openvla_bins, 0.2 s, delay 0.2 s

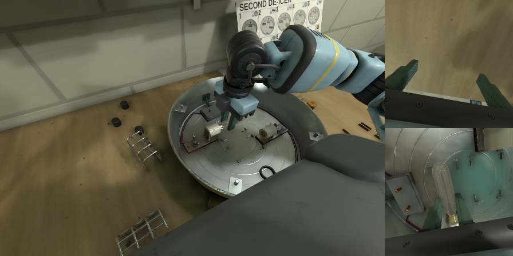R 107 -16 478, 1 62 78, 48 68 -55, 24. L -465 209 171, 1 62 79, 90 -35 26, 110. Base. Head -26 52. Camera 413, 0 -62 -78

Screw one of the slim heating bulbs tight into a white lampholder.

128 128 128 128 128 128 45 128 128 128 128 128 128 255 128 128 128 128 128
